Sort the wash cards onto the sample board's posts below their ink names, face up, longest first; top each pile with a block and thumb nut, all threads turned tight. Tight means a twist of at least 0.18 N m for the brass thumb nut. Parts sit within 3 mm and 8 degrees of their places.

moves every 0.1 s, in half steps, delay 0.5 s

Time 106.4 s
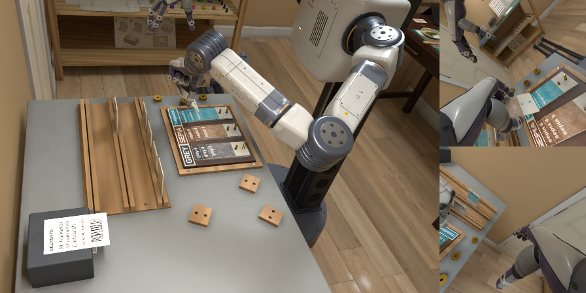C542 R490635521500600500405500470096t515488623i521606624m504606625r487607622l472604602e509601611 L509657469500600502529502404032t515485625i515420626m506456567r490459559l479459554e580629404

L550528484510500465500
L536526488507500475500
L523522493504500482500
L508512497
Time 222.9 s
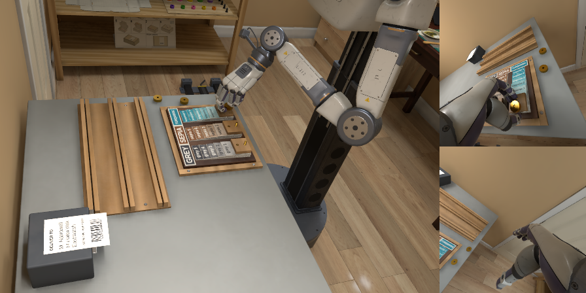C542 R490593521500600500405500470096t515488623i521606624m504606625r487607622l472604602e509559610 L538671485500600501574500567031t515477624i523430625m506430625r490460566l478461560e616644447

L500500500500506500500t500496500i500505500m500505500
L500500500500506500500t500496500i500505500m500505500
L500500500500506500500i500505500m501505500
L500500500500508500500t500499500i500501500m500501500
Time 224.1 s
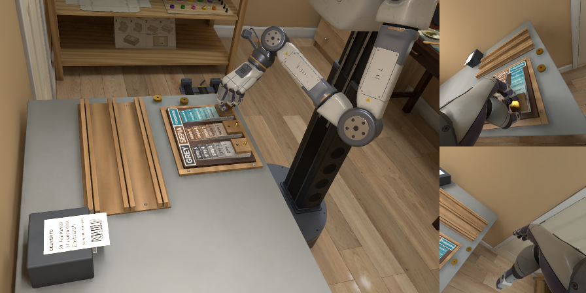C542 R490593521500600500405500470096t515488623i521606624m504606625r487607622l472604602e509559610 L538670485500600500585500553019t516471624i523437626m506437625r490460565l479461559e617641441

L500500498502606500500r500499497l500500498
L500498498502598500500
L498498498502596500500e424436477
L498500500500594500500r499499499l500499499
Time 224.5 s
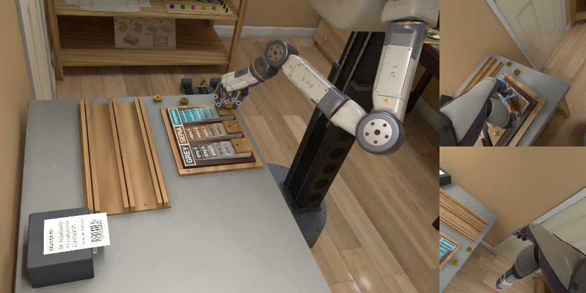C542 R490593520500600500405500470096t515488623i521606624m504606625r487607622l472604602e509559610 L538671485500600499596500471018t516470624i524438625m505437625r490460560l479460555e614622413

L498500500500596498500
L498500500500606498500
L498500500500612498500t499484495r500498499l500499499
L498498500500614498500
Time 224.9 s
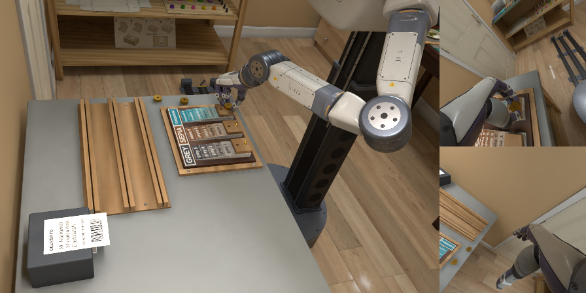C542 R490593520500600500405500470096t515488623i521606624m504606625r487607622l472604602e509559610 L538670485500600499558500418018t516470624i524438625m505437625r491460558l479460553e605610404

L498498502500614500500
L498500502498614500500e412488564
L500498502498616500500e410476566
L500498502498616500500e416470567
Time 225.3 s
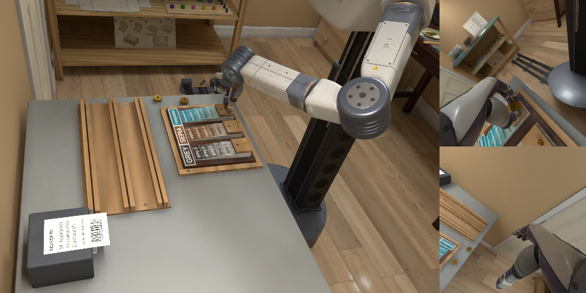C542 R490593520500600500405500470096t515488623i521606624m504606625r487607622l472604602e509559610 L538671485499600500491499400018t516470624i524438625m505437625r490459557l478459552e590604406

L500498502498616500500
L500498502496616500500
L500498504496616500500e441460558
L500498502498614500500e444448552
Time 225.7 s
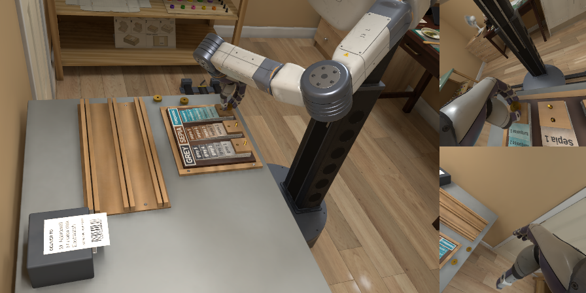C542 R490593520500600500405500470096t515488623i521606624m504606625r487607622l472604602e509559610 L538671485499600501422499438018t516471624i524438625m505437625r490457556l478458551e572604417

L500498502498610500500
L500498502498588500500
L502498502498564500500t498484495
L502498502498534500500
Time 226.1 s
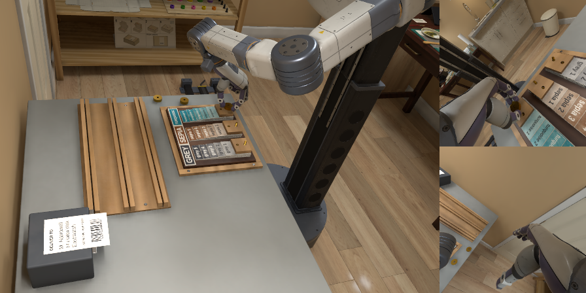C542 R490593520500600500405500470096t515488623i521606624m504606625r487607622l472604602e509559610 L538671485499600501401499515018t516471624i524438625m505437625r490457556l478458551e558599430

hold
hold
L500498502500498500500t498489497i499505498m501505498
L500498500500494500500t500498500i500501500m500501500
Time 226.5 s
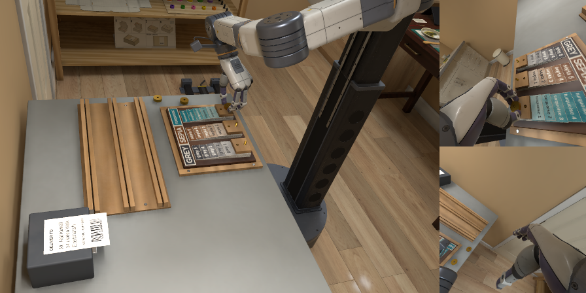C542 R490593521500600500405500470096t515488623i521606624m504606625r487607622l472604602e509559610 L538671485500600501441499581018t516471624i524438625m505437625r490457556l478458551e550590438

L502498500500478502500t500502500i500499500m500499500
L500500502500458502500t500503500i500496500m499497500
L500500502500426500500t500505500i500492500m500494500r500500501l500500501e514518485
L500500500500400500500i499492500m500494500r500502504l500502504
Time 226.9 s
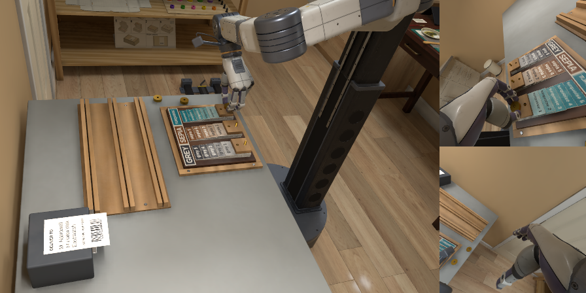C542 R490593520500600500405500470096t515488623i521606624m504606625r487607622l472604602e509559610 L538671485500600500449500586018t516471624i524438625m505437625r490457556l478458551e549589439

L500500498500388500500t500502500m501497500r500501503l500501503
L500502498500386500500i500499500r500502506l501502505e542524451
L500500498502386500500i500501500l500500503
L500500500502386500500t499500500r500500504l500500503
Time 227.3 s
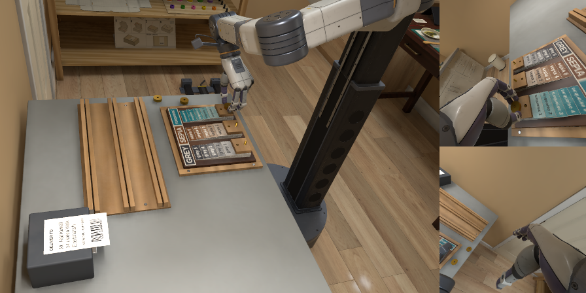C542 R490593520500600500405500470096t515488623i521606624m504606625r487607622l472604602e509559610 L538670485499600500432499573024t516474624i524435626m505434626r490457556l478458551e551592437

L500500500502386500500i500501500r500500502e566512431
L500500500502386500500r500500502l501500501
L500500498502386500500l501500501
L502500498502384500500r500500501e588502434
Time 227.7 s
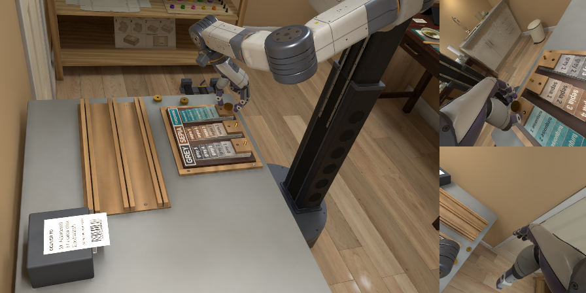C542 R490593520500600500405500470096t515488623i521606624m504606625r487607622l472604602e509559611 L538670485499600499400499501032t516477624i524429626m506430626r490459562l478460556e559597427

L500500500500386502500r500500501l500501501
L502500500500386502500
L502500502502394502500e585512464
L502498502502402502500e592544485
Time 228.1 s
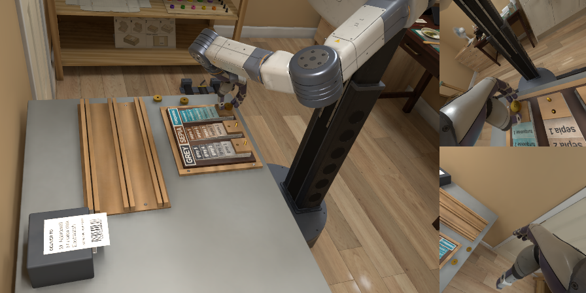C542 R490593520500600500405500470096t515488623i521606624m504606625r487607622l472604602e509559611 L538670485500600500424500435032t515477624i524430626m506430626r490460565l478460558e570599417

L502498504502404502500e602576508
L502500502500404502500e599586528
L502502500498402502500
L500500500498394504500
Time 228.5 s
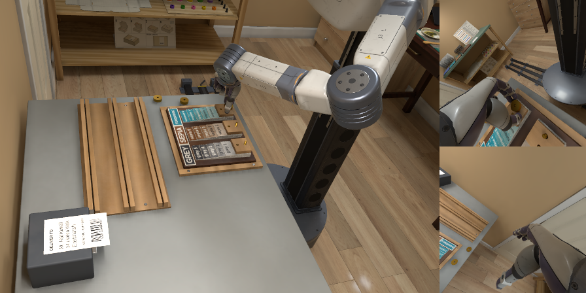C542 R490593520500600500405500470096t515488623i521606624m504606625r487607622l472604602e509559611 L538671485501600499507499400032t515477624i524430626m506430626r490460566l478461559e591599403

L498498502498388504500
L498498502498386502500
L498498502498390502500
L500498500498410502500
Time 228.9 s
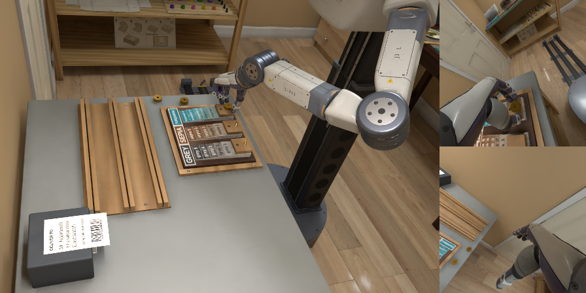C542 R490593520500600500405500470096t515488623i521606624m504606625r487607622l472604602e509559611 L538671485501600501570499428032t515477624i524430626m506430626r490460566l478461559e610615407

L500498502498436502500
L500498500496468502500
hold
L500500500498498500500
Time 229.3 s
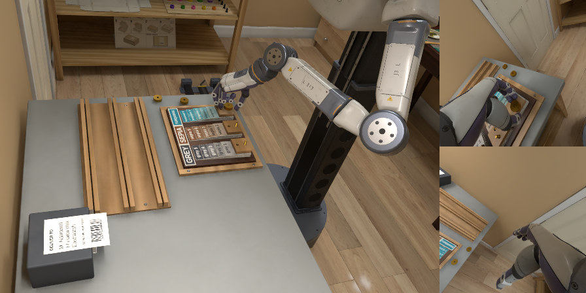C542 R490593520500600500405500470096t515488623i521606624m504606625r487607622l472604602e509559611 L538671485501600501600499499031t515477624i524430626m506430626r490460566l478461559e619633425

hold
L498498502500502500500t500495500i500506500m500506500
L500498500500504500500
L500500500500504500500i500506499m500506499
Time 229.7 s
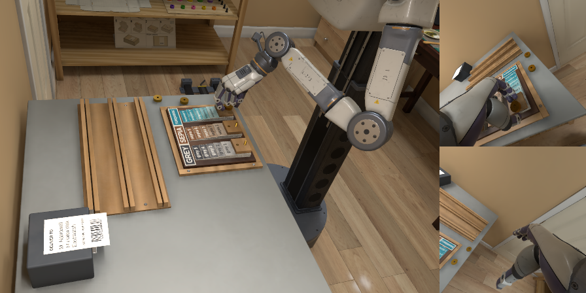C542 R490593521500600500405500470096t515488623i521606624m504606625r487607622l472604602e509559610 L538670485499600500593500537031t515477624i524430626m506430626r490460566l478461559e619639436

L500500500500506500500t500501500i500506500m500506500
L500500500500506500500i500503500m500501500
L500500500500506500500t501489498i499504499m500504498r500500499
L502502500500510500500t502475493i498510496m499510495r500500497l501499498
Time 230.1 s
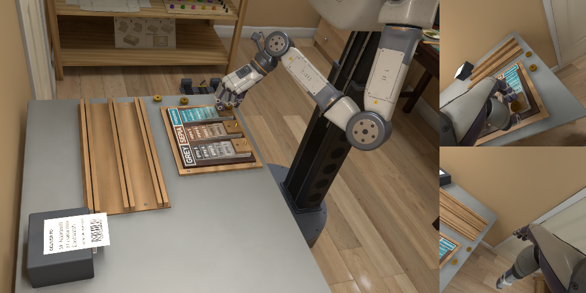C542 R490593521500600500405500470096t515488623i521606624m504606625r487607622l472604602e509559610 L538670485500600500593500537026t515474624i524433626m506433626r490460566l478461559e619639436

L502500500500522500500t504465486i497516493m499516492
L500500500500538500500t504466485i497517493m499516492r500500497l501499497e496472451
L498500500500564500500t504466485i497520492m499518492r500500497
L498500502500586500500r500500497l500500498
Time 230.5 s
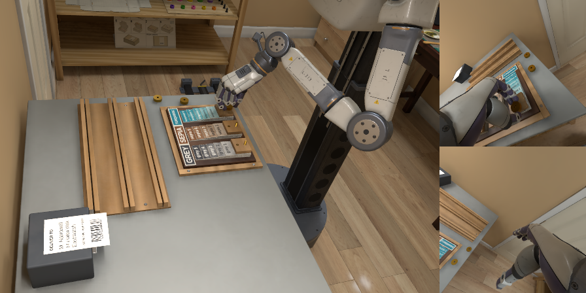C542 R490593520500600500405500470096t515488623i521606624m504606625r487607622l472604602e509559610 L538670485499600500594500534022t515474624i524437626m506437626r490460566l478461559e619639434

L500500500500594500500m500516492r500500497l500500498
L500500500502594500500
L500500500502594498500t503466485r500499497l500499498
L500500500500594498500
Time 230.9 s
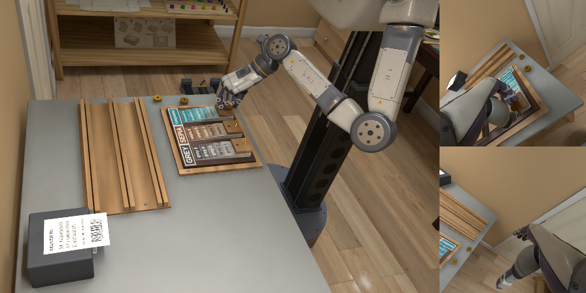C542 R490593520500600500405500470096t515488623i521606624m504606625r487607622l472604602e509559610 L538671485500600500599500513017t515470624i523437625m505439625r490460562l479460556e619633425

L500500500500594500500
L500500500502590500500t502466485m501515493r500499498l500499498
L500500500502580500500
L500500500500570500500
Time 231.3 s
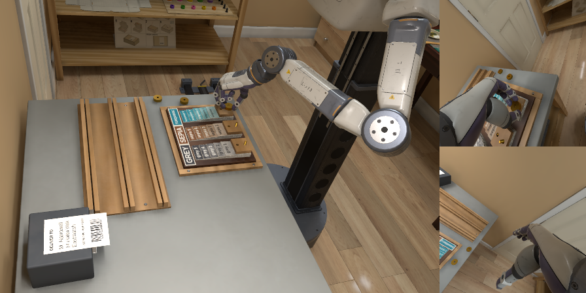C542 R490593520500600500405500470096t515488623i521606624m504606625r487607622l472604602e509559610 L538671485500600499590500456016t516470624i523437625m504440625r490460560l479460554e614621412

L500500500500566498500r499499499
L500500500500564498500
L500500500500564500500
L500500500500566500500
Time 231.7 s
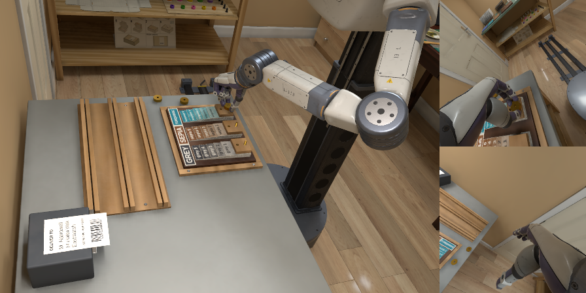C542 R490593520500600500405500470096t515488623i521606624m504606625r487607622l472604602e509559610 L538671485499600499543500410016t516470624i523437625m504440625r490459557l478459552e602609404

L500500500500566500500t501466484r500499500
L500498500500564500500
L500498500500562500500
L500500500498564500500
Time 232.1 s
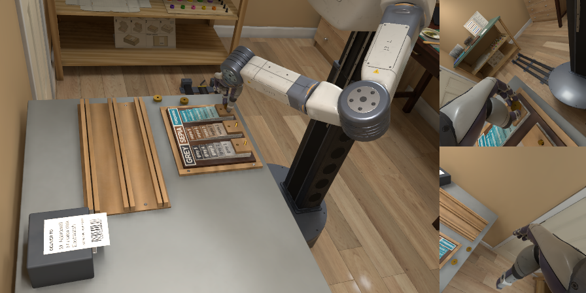C542 R490593520500600500405500470096t515488623i521606624m504606625r487607622l472604602e509559610 L538670485500600500496500400016t516470624i523437625m504440625r490458556l478458551e592606407

L500500500498564500500t500467485e448488534
L500498500498558500500
L500498500500544500500
L500498500500530500500
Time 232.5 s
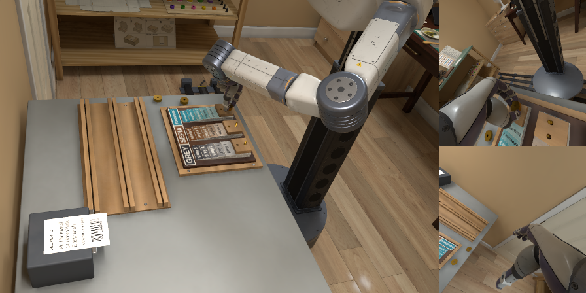C542 R490593520500600500405500470096t515488623i521606624m504606625r487607622l472604602e509559610 L538670485499600501447500415016t516470624i523437625m504440625r490457556l478458551e579607414

L500498500500524500500t497467485
L500498500500522500500
L500498500500520500500
L500500500498526500500
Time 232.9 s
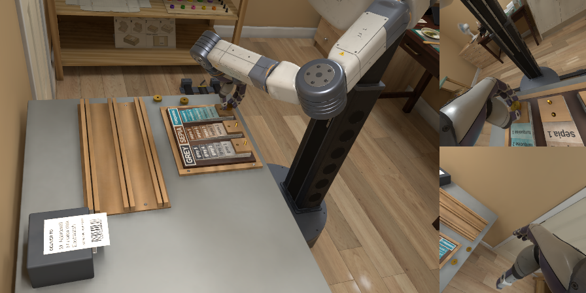C542 R490593521500600500405500470096t515488623i521606624m504606625r487607622l472604602e509559610 L538671485500600500416500445016t517470624i523437625m504441625r490457556l478458551e571605420

L500498500498542500500
L500498500500552500500
L500498500500544500500
L502498500500530502500t496467485
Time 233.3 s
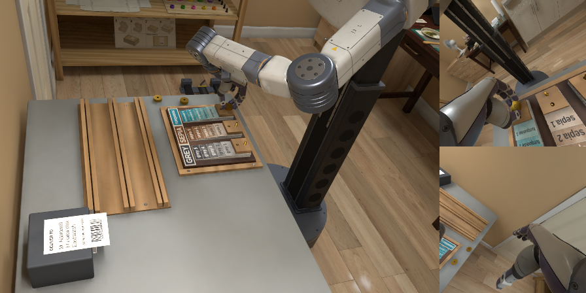C542 R490593520500600500405500470096t515488623i521606624m504606625r487607622l472604602e509559610 L538670485500600501408500460016t516470624i523437625m504441625r490457556l478458551e568605423

L502498500500524502500
L500498500500522500500
L500498500500522498500
L500498498500522500500
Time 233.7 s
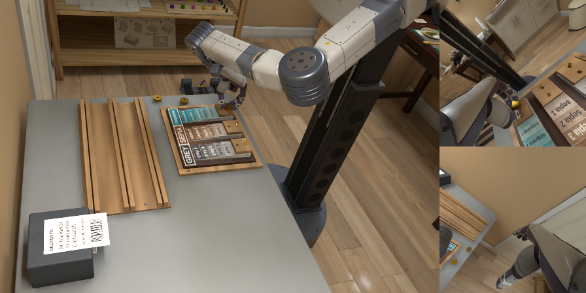C542 R490593521500600500405500470096t515488623i521606624m504606625r487607622l472604602e509559610 L538671485500600500401500488015t517469624i524437625m504441625r490457556l478458551e563603428

L500500500500496500500t494468485
hold
hold
hold
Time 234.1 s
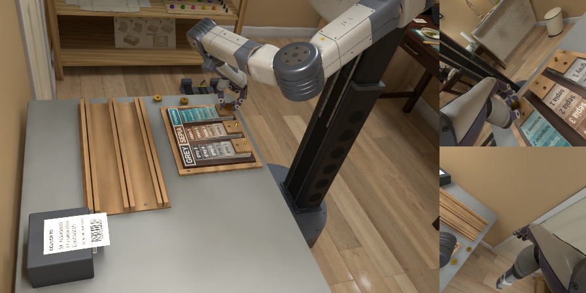C542 R490593520500600500405500470096t515488623i521606624m504606625r487607622l472604602e509559610 L538671485500600500400500503015t517469624i524437625m503441625r490457556l478458551e562603429

hold
L500498502t497476491i498516494m502512494
Lt498491498i499506499m501504499
Lt500501500i499499500m499499500
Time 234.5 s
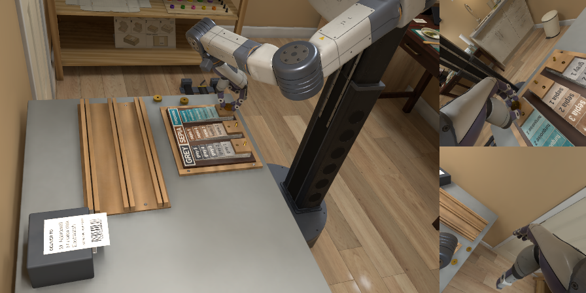C542 R490593520500600500405500470096t515488623i521606624m504606625r487607622l472604602e509559610 L538671485500600500400500504015t516469624i524437625m503441625r490457556l478458551e561603430

Lt499503500i499497500m499497500
L500494500500498500500t499504499i499496499m499495499
L500488500500494500500t498516499i500484499m500481499r500502504l501502503
L498478500500492500500t499517500i500481499m502479500l500501503
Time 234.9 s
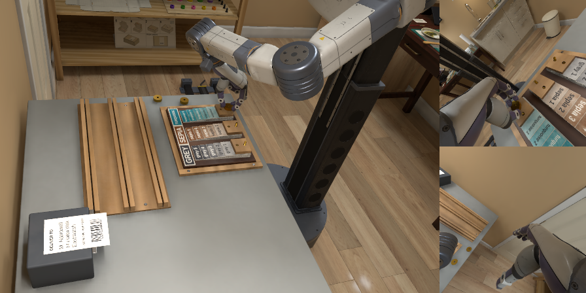C542 R490593520500600500405500470096t515488623i521606624m504606625r487607622l472604602e509559611 L538671485500600500400500504015t517469624i525437625m504441625r490457556l478458551e561603430

L494472501500484500500t499512501i500489500m503486501r500502506l500502505
L473466505500462500500r500500504l500501503
L452466511500436500500r500500504
L438474513500420500500i500501500r500500502l501500502
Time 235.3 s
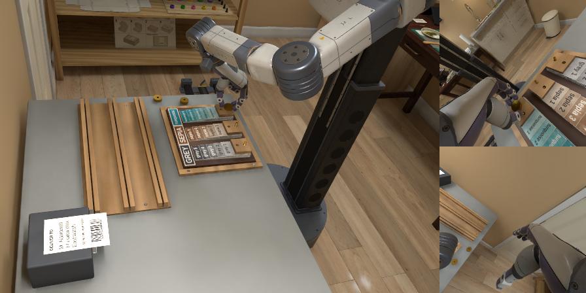C542 R490593520500600500405500470096t515488623i521606624m504606625r487607622l472604602e509559611 L538670485500600500400500503025t516474624i524432625m503436625r490457556l478458551e562603429

L434486512500418500500t500499500r500500502e505500493
L434494512500416500500r500500502e509502491
L436498513502416502500l500500502e513506489
L438504513502414502500r500501501e518510488
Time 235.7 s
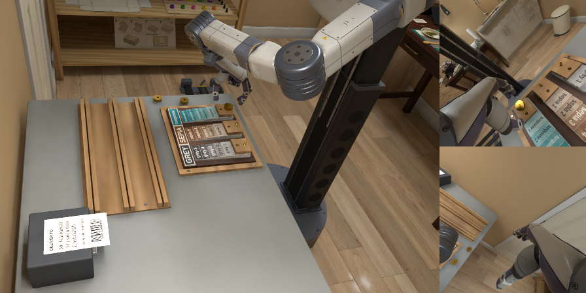C542 R490593520500600500405500470096t515488623i521606624m504606625r487607622l472604602e509559611 L534663486500600500401500483056t515489624i524417625m506418626r490459562l478460556e562601427

L440506511500416502500e520512486
L440510511500416500500e519514488
L438510513502414502500e518512488
L438512513500414502500
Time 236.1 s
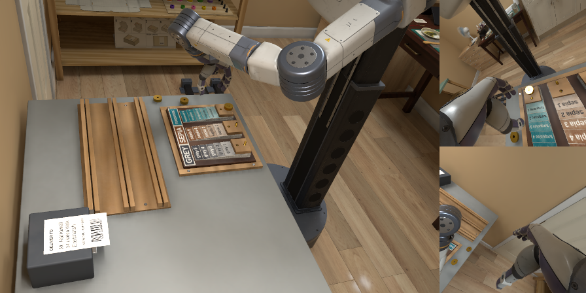C542 R490593520500600500405500470096t515488623i521606624m504606625r487607622l472604602e509559611 L522660488500600500423500436055t515488624i524418625m506418626r490459565l479460558e563602426

L440514513500416502500
L438516513500416502500
L438520515500420502500
L440522515500428502500
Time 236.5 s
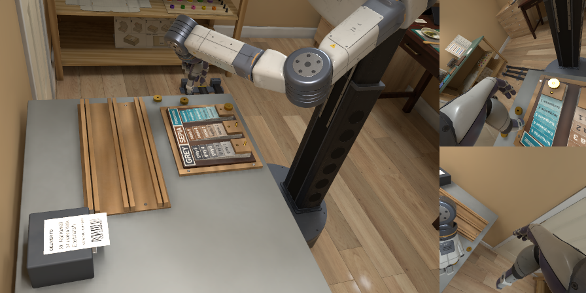C542 R490593520500600500405500470096t515488623i521606624m504606625r487607622l472604602e509559611 L508662491501600500481500402055t515488624i524418625m506418626r490460566l478460560e567604424

L450524512500442504500
L465522508500458504500
L481520506500472502500
L492512503
